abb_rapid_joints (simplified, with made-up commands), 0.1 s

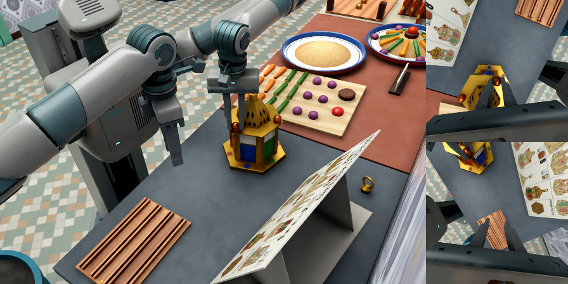R joints 123 29 -83 108 -54 102 23, 454 -99 240, 0 0 -100, 88 -47 0, 42. L joints 125 37 -94 123 -58 90 28, 434 141 154, 0 0 -100, -82 -57 0, 22. Torso joints 488. Base. Camera 939 -449 794, -53 52 -67, 75 66 -8
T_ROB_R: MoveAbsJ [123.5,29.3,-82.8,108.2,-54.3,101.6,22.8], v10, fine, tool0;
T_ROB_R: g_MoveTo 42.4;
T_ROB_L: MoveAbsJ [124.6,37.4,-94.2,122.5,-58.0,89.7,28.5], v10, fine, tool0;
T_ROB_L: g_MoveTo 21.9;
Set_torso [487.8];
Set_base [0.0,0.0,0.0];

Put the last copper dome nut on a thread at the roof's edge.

T_ROB_R: MoveAbsJ [123.5,29.3,-82.8,108.1,-54.3,101.6,22.8], v10, fine, tool0;
T_ROB_L: MoveAbsJ [124.1,37.5,-94.0,122.8,-58.3,89.8,27.2], v20, fine, tool0;
T_ROB_L: g_MoveTo 15.9;
Set_base [-0.1,0.1,0.0];
